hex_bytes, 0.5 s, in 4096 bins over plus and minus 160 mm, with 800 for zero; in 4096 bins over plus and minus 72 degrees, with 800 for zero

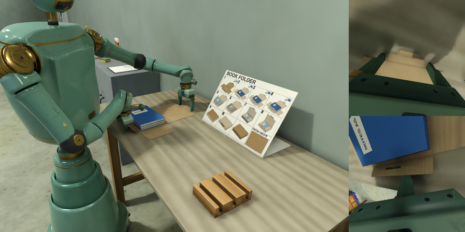R -254 568 1078, -12 88 46, 50 45 -74, 0. L 67 580 1356, 1 100 2, 56 1 -83, 110. Base. Camera 592, 0 43 90, 100 1 0

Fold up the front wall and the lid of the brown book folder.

8D48188567F98007FEFFF8008087FE800800800000800800800
